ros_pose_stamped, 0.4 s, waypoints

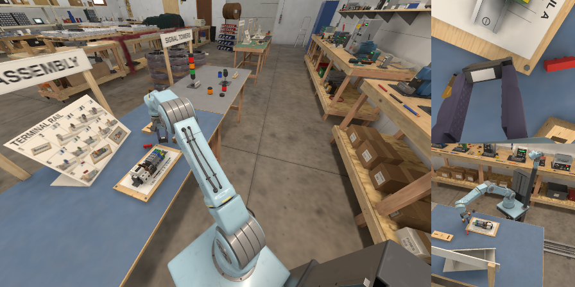R 672 -8 959, -16 21 -96, 35 93 14, 31. Base. Camera 5 133 1465, 58 -46 -67, -62 -78 0
pose: {position: {x: 0.6722, y: -0.0081, z: 0.9595}, orientation: {x: -0.169, y: -0.977, z: -0.090, w: 0.098}}
gripper: {position: 0.0309}
base: {forward: 0.0000, left: 0.0000, turn_left: 0.000}

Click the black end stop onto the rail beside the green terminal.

pose: {position: {x: 0.6492, y: 0.0107, z: 0.9616}, orientation: {x: -0.394, y: -0.894, z: -0.117, w: 0.175}}
gripper: {position: 0.0008}
